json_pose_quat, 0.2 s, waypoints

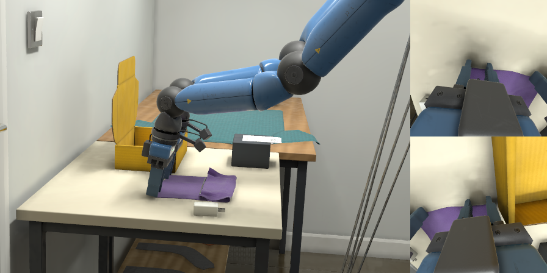R 628 -80 16, 17 0 -99, 0 -100 0, 34. L 628 82 16, 17 0 -99, 0 -100 0, 34. Base. Camera 336 1684 510, 10 -97 -21, -99 -12 4
{"right": {"position": [0.628, -0.080, 0.016], "rotation": [0.002, -0.996, 0.000, -0.085], "gripper": 0.034}, "left": {"position": [0.628, 0.082, 0.016], "rotation": [0.002, -0.996, -0.002, -0.085], "gripper": 0.034}, "base": [0.000, 0.000, 0.000]}

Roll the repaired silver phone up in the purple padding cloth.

{"right": {"position": [0.626, -0.080, 0.013]}, "left": {"position": [0.626, 0.083, 0.013], "rotation": [0.001, -0.996, -0.002, -0.086]}}
